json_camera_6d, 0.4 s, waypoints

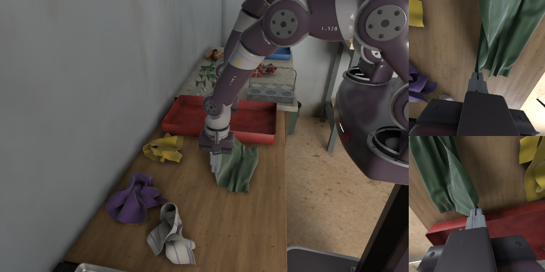R 69 -31 1044, 1 83 55, -96 -15 23, 2. L 36 95 879, 0 83 56, 97 13 -19, 2. Base. Camera 1419, -2 -84 -55
{"right": {"position": [0.069, -0.031, 1.044], "rotation": [-0.276, 0.531, -0.801, -0.961, -0.145, 0.234], "gripper": 0.002}, "left": {"position": [0.036, 0.095, 0.879], "rotation": [0.228, -0.545, 0.807, 0.974, 0.126, -0.190], "gripper": 0.002}, "base": [0.000, 0.000, 0.000]}

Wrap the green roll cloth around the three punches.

{"right": {"position": [0.078, -0.042, 1.032], "rotation": [-0.286, 0.529, -0.799, -0.958, -0.151, 0.244], "gripper": 0.001}, "left": {"position": [0.042, 0.088, 0.869], "rotation": [0.228, -0.543, 0.808, 0.974, 0.122, -0.192], "gripper": 0.000}, "base": [0.000, 0.000, 0.000]}
